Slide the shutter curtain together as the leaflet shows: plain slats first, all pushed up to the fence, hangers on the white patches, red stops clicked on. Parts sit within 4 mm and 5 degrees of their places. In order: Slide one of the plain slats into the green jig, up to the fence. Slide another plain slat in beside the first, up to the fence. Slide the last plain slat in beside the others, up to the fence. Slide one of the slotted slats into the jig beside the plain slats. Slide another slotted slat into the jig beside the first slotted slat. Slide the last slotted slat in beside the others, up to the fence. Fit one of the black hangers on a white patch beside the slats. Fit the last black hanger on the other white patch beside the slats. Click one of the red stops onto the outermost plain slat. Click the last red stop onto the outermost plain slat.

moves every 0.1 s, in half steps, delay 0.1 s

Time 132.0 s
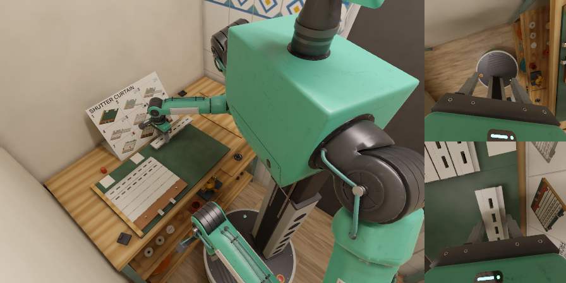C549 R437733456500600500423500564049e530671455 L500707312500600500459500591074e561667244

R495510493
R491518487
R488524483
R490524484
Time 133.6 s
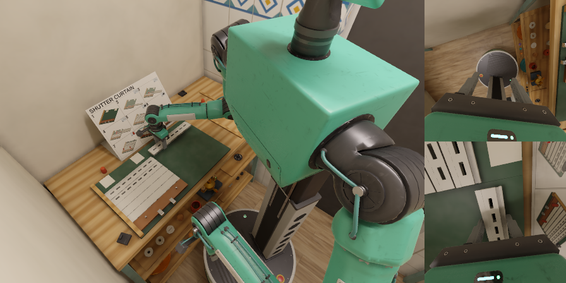C549 R434740452500600500423500564049e526674451 L500707312500600500459500591074e561667244

hold
hold
R500508500
R499518502
R498520504
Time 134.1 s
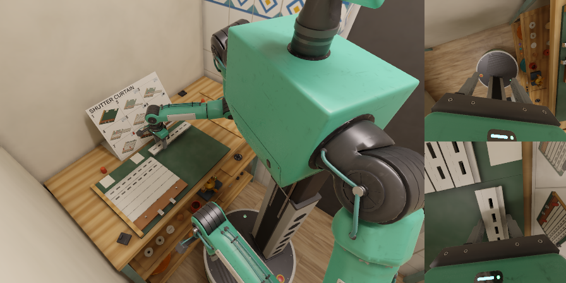C549 R434741452500600500423500564049e526674451 L500707312500600500459500591074e561667244

R499514502
R499508497
R495506491
R493506488
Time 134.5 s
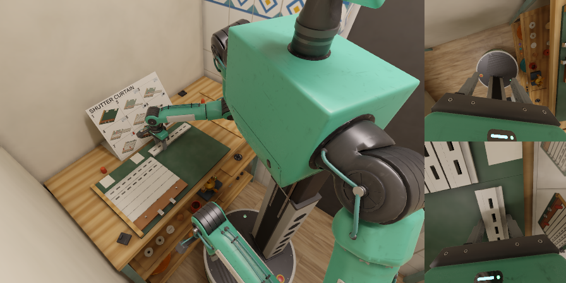C549 R433743452500600500423500564049e525674450 L500707312500600500459500591074e561667244

R494504490
R495504491
R495504491
R495504488
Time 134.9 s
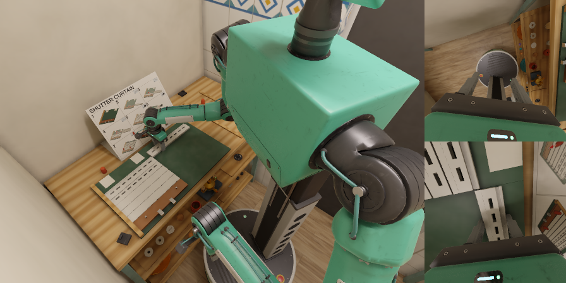C549 R431743450500600500423500564049e524675449 L500707312500600500459500591074e561667244

R493504488
R494504490
hold
hold
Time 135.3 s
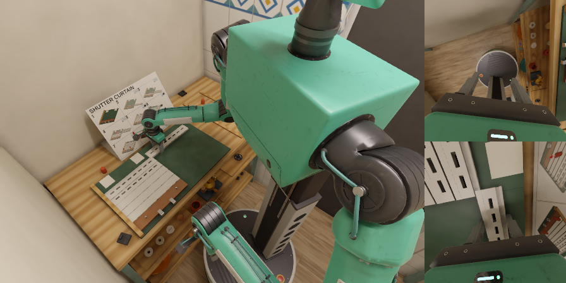C549 R430743448500600500423500564049e522675448 L500707312500600500459500591074e561667244

hold
R500504496
R494504490
R487504480
R482504473
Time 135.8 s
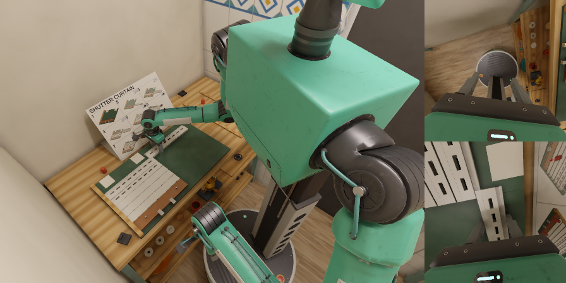C549 R429743447500600500423500564049e521675447 L500707312500600500459500591074e561667244

R481504471
R480504472
R486504479
R491504487501500498515
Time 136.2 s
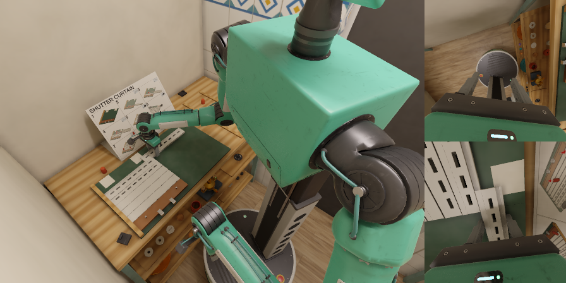C549 R425743441500600500423500564049e517677444 L500707312500600500459500591074e561667244

hold
R501504498
hold
hold
R505498503
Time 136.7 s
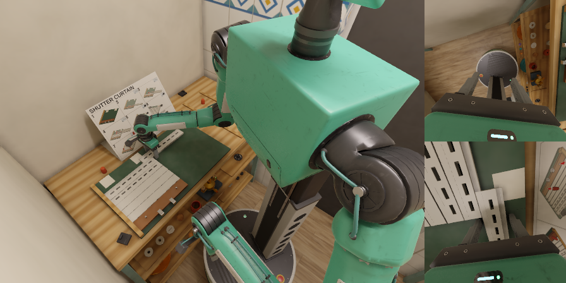C549 R423743439500600500423500564064e515677443 L500707312500600500459500591074e561667244

R509492509
R517486520
R528482534500500500493
R545482554e544486537
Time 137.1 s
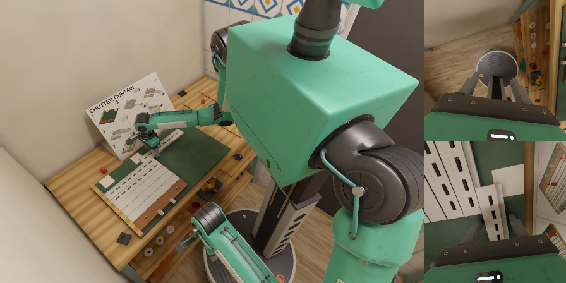C549 R425742441500600500423500564064e517677444 L499707312500600500459500591074e561667244

R557488569500498500479e556480545
R566494579e562476542
R572500585500500500477e565474539
R575502588e566472537
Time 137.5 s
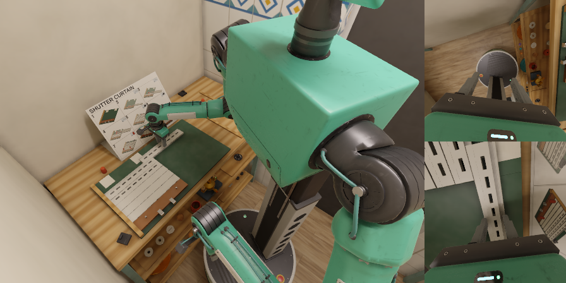C549 R436738455500600500423500564036e529673453 L500707312500600500459500591074e561667244

R575502588500500500492e564470534
R573500587e558468531
R572502585e554468527
R564506574e543472521
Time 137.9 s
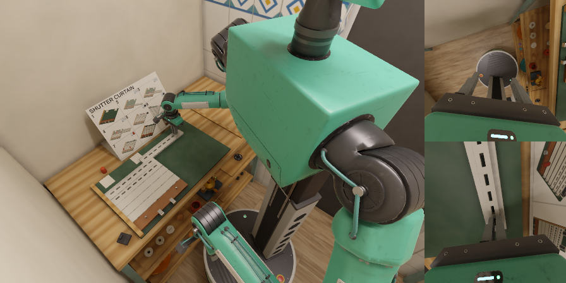C549 R453738475500600500423500564005e543666460 L500707312500600500459500591074e561667244

R551510559
R531514536
R514518516
R496518494
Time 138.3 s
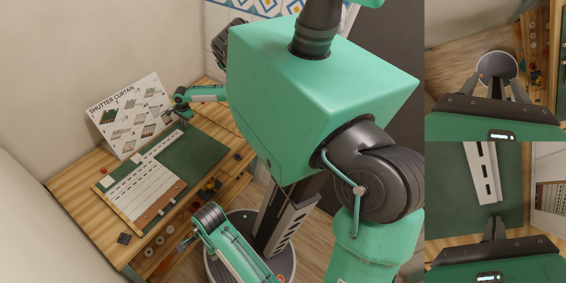C549 R463740488500600500423500564005e550661464 L500707312500600500459500591074e561667244

R481514475
R469508460
R459504448
R449502437
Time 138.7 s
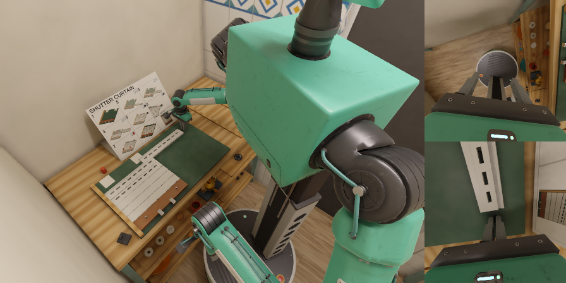C549 R460743484500600500423500564005e547664461 L500707312500600500459500591074e561667244

R441500426e456524480
R432500417e447526476
R430502416e442528469
R429502413e437528464
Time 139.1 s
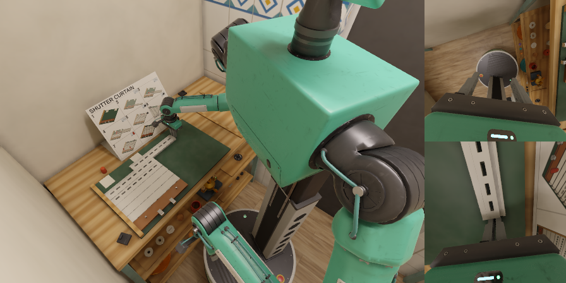C549 R447743468500600500423500564005e537669456 L500707312500600500459500591074e561667244

R428502411e435526461
R434500418e439520461
R443500427e444516464
R455502442
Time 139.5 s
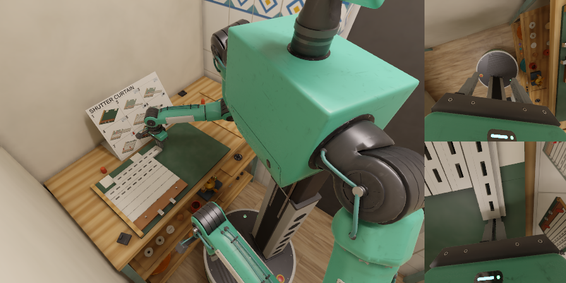C549 R431743449501600501423500564005e523675448 L499707312500600500459500591074e561667244

R465502458
R478500473
R487500482
R495502491
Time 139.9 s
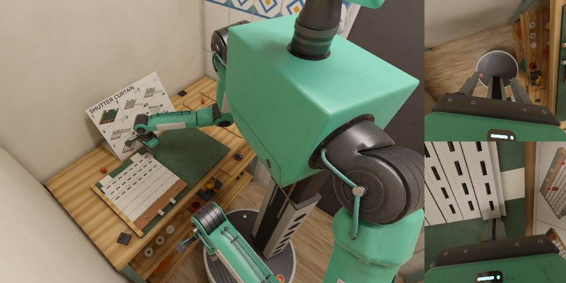C549 R423743439501600500423500564005e515677442 L499707312500600500459500591074e561667244

R498500495
hold
hold
hold
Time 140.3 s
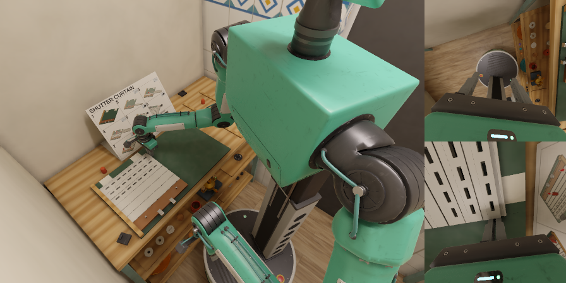C549 R422743438501600501423500564005e514677442 L500707312500600500459500591074e561667244

R502500501
R505496507
R513484515
R520472523
R529462537499504502500
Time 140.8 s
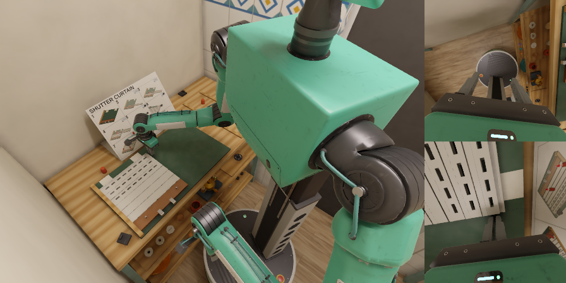C549 R423740440500600500423500564005e515677443 L499707312500600500459500591074e561667244

R534456553499508502500
R542462568496514503500e545486536
R546470583496520503500
R549478594496522504500
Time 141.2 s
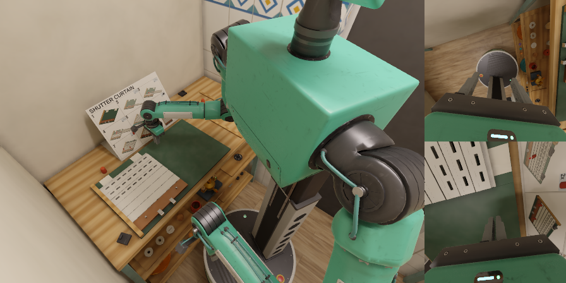C549 R431732452498600499428500570005e524675449 L500707312500600500459500591074e561667244

R553484600496524504500
R557488602496524504500
R556488604496526507503e546480520
R551488604496528507500e539480520
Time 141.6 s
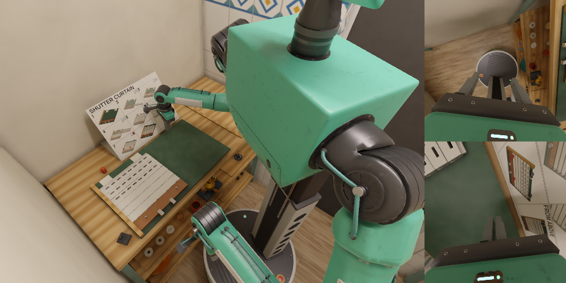C549 R443728475494600495442500582005e535671454 L500707312500600500459500591074e561667244

R546490605496530507507
R540494609498532508500
R536496612497536510508
R531498613497540510500
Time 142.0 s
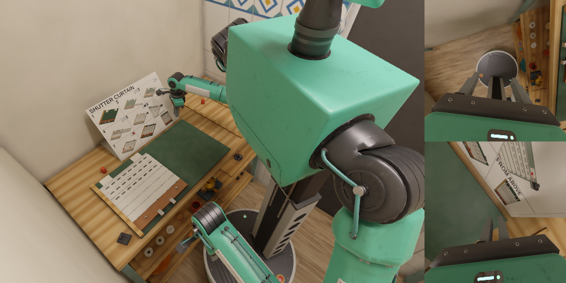C549 R452726498487599495463500593020e541668457 L500707312500600500459500591074e561667244

R527500616499542511507
R527500616501542512500e487492522
R525500615500542513505e483490525
R518502616502546514500e471490526
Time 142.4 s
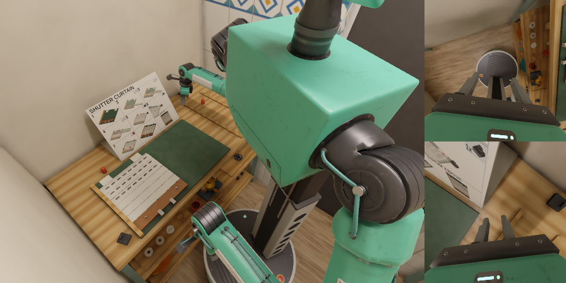C549 R458725524477597499494500600033e539667461 L500707312500600500459500591074e561667244

R509508616503550513500e458492526
R497514619506556514500e444492528
R486518618508560515500e435490528
R482518607509556513500
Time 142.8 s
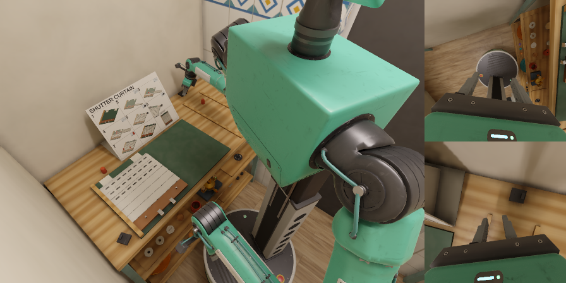C549 R459727551468594511534500594032e530664467 L500707312500600500459500591074e561667244

R482516589510548512500
R487512563507536508500
R492506538506522505500
R496502518504510502500
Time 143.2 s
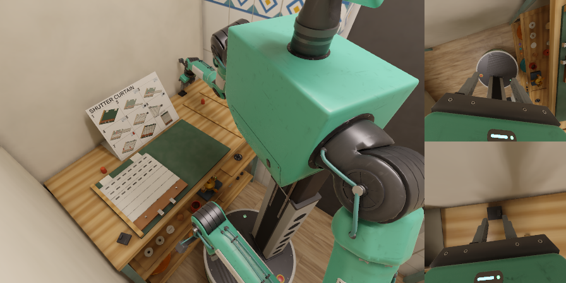C549 R456730568466591526562501579032e517661473 L499707312500600500459500591074e561667244

hold
hold
hold
hold
hold
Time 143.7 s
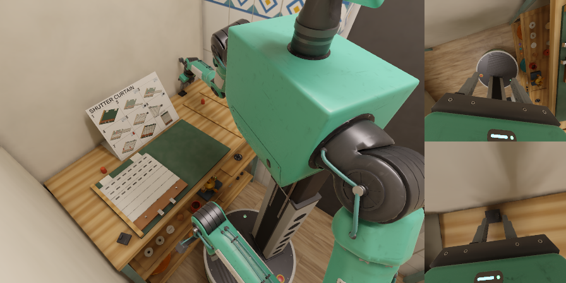C549 R456730569467590528564500577032e515660473 L500707312500600500459500591074e561667244

R501502498
hold
hold
R501500498
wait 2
R499504502502502501500
R497510505
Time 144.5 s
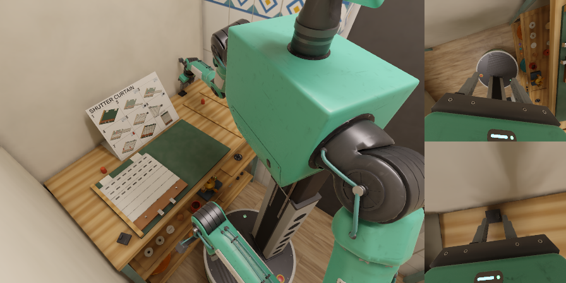C549 R456730569467590528564500577032e515660473 L500707312500600500459500591074e561667244

R496520507
R498528508500502500500
R499534506
R498534504
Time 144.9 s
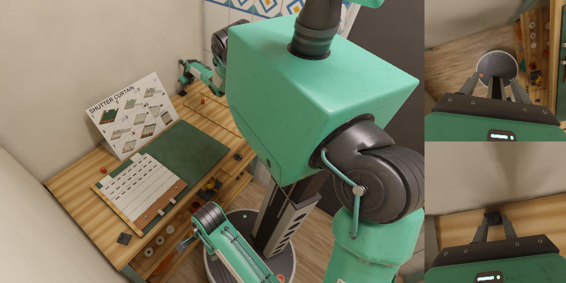C549 R455734571467590529565500576032e512659475 L500707312500600500459500591074e561667244

R499526502
R503520499
R503512499
R503506499
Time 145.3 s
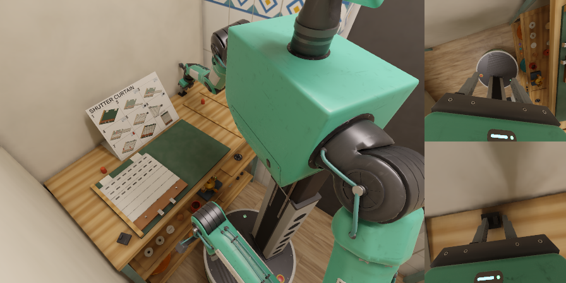C549 R454741571467590529565500576032e508657477 L499707312500600500459500591074e561667244

hold
R501502498
hold
hold
R502500501500500500468
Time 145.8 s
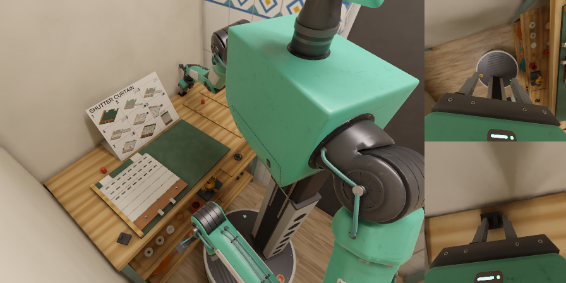C549 R454741571467590529565500576032e507657477 L500707312500600500459500591074e561667244

hold
R501500498
hold
hold
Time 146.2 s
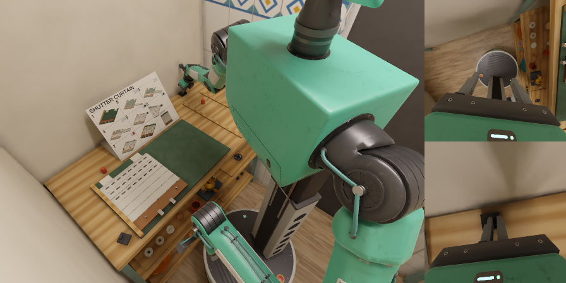C549 R454741571467590529565500576009e507656477 L500707312500600500459500591074e561667244

R503494499
R503486499
R506470496499500502500
R511454492499498502500
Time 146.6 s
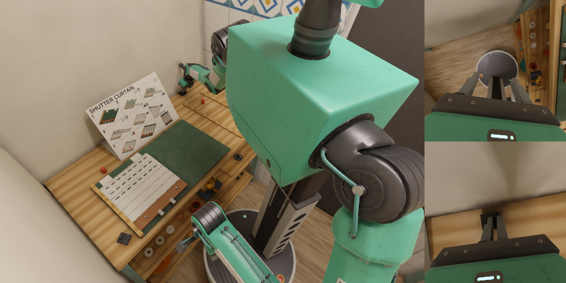C549 R455739571467590529565500576009e508657476 L499707312500600500459500591074e561667244

R525446477500492500500
R537446461500488500500
R552454441499482502500e589530455
R560464425499474502500e596526450
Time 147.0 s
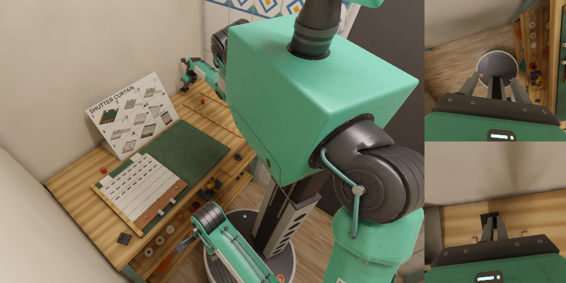C549 R461727565465590527560500580009e520663470 L500707312500600500459500591074e561667244

R550476413500468500500e587522445
R533484402500464500500e576518446
R502492396497462501500e557514452
R480498392497460501500e541510458
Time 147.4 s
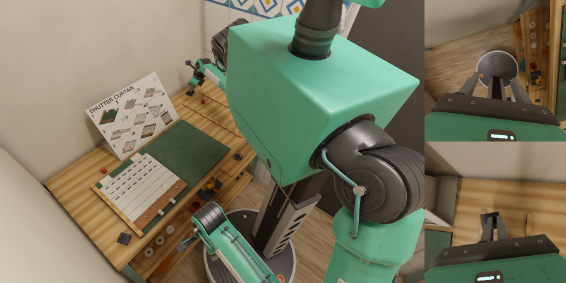C549 R470722546460590518539499592009e539668458 L500707312500600500459500591074e561667244

R465502387500456500500
R458504386499456502500
R457504385497454501500
R456502387497456501500
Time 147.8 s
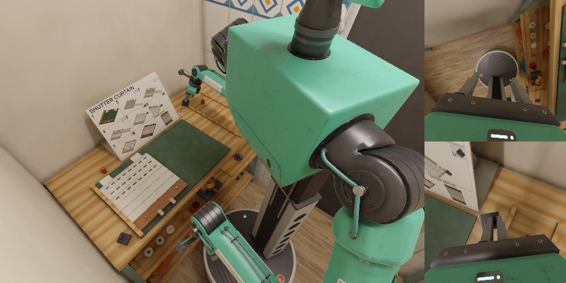C549 R462722521456590504508499600009e547670449 L500707312500600500459500591074e561667244

R453504387497456501500
R448506389499456502500
R442508396500458500500
R436510399500460500500e478506505
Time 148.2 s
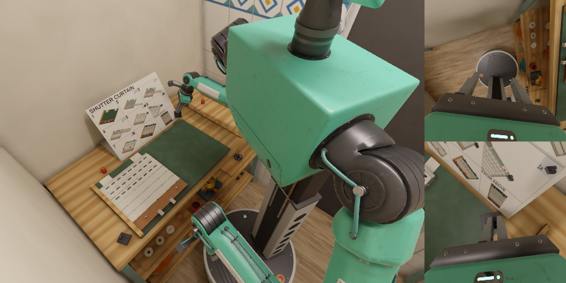C549 R451723497457590490475500597009e548672445 L500707312500600500459500591074e561667244

R433512406497460501500
R432514408497462501500
R429512409500462500500
R431514410500462500500
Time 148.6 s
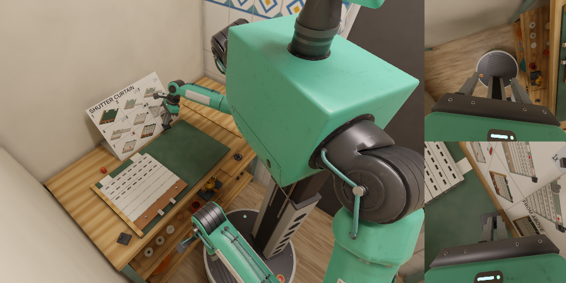C549 R436725476462590477448500585009e541673446 L500707312500600500459500591074e561667244

R434516413500464500500
R438520418499468502500
R449528432499476502500
R462534450500482500500
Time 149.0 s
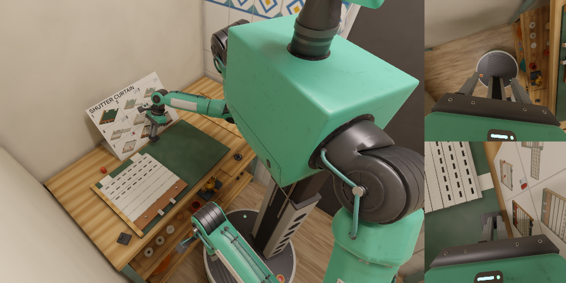C549 R421729457469590468428500569009e528675446 L499707312500600500459500591074e561667244

R476536468500490500500
R487534482
R495524491
R500512496
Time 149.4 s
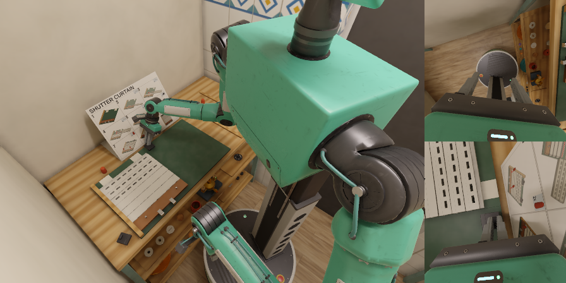C549 R416737451472590466424500564009e521677444 L499707312500600500459500591074e561667244

hold
hold
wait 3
R501500503
hold
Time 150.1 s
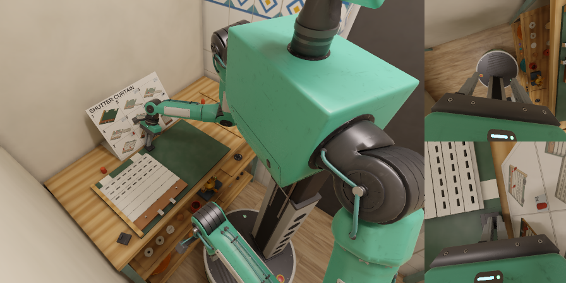C549 R416737450472590467424500565009e521677443 L500707312500600500459500591074e561667244

R502500501
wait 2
R503504499500498500500
R503508499
R501510498
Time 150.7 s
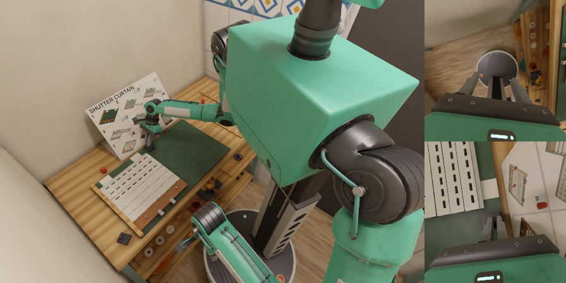C549 R416738450472590466423500564009e520677444 L500707312500600500459500591074e561667244

R502508496
R499506493
R493504488
R489504486
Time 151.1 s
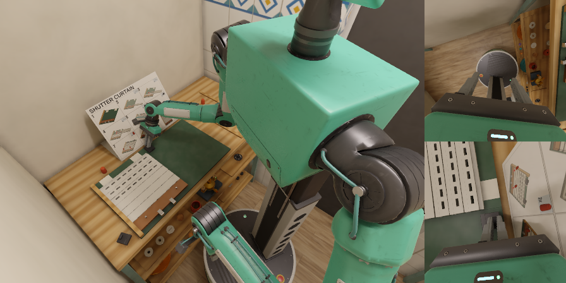C549 R416739449472590466423500564009e520677443 L500707312500600500459500591074e561667244

R492504489
R495502491
R495500491
R492500489
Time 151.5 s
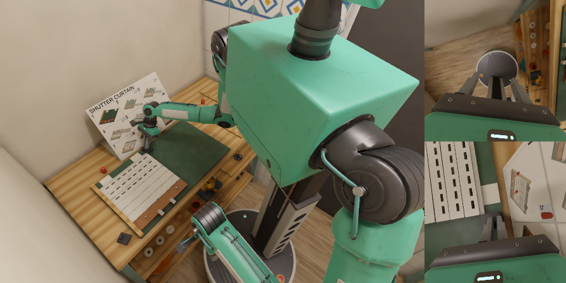C549 R414739447472590467423500564009e518677442 L500707312500600500459500591074e561667244

R492500489
R495500491
hold
hold
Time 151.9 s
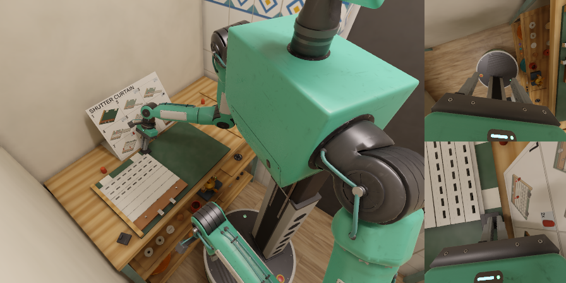C549 R412739445472590466423500564009e517678441 L499707312500600500459500591074e561667244

hold
R501500498
R498500495
R492502489
R486502479
